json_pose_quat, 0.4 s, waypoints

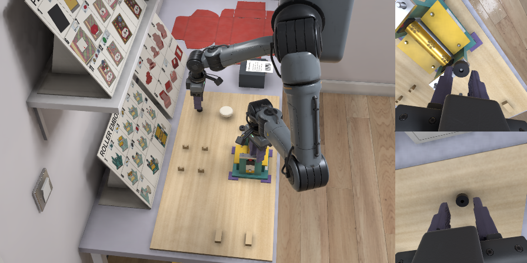R 375 -277 58, 0 0 -100, 0 -100 0, 40. L 121 60 136, 1 0 -100, -63 78 0, 28. Base. Camera 108 1310 1498, 12 -70 -71, -99 -14 -3
{"right": {"position": [0.375, -0.277, 0.058], "rotation": [0.000, 1.000, 0.001, 0.000], "gripper": 0.040}, "left": {"position": [0.121, 0.060, 0.136], "rotation": [0.005, -0.335, 0.942, -0.001], "gripper": 0.028}, "base": [0.000, 0.000, 0.000]}

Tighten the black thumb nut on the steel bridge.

{"right": {"position": [0.373, -0.278, 0.057], "rotation": [-0.001, 1.000, 0.001, -0.002]}, "left": {"position": [0.112, 0.051, 0.137], "rotation": [0.001, -0.333, 0.943, -0.001]}}
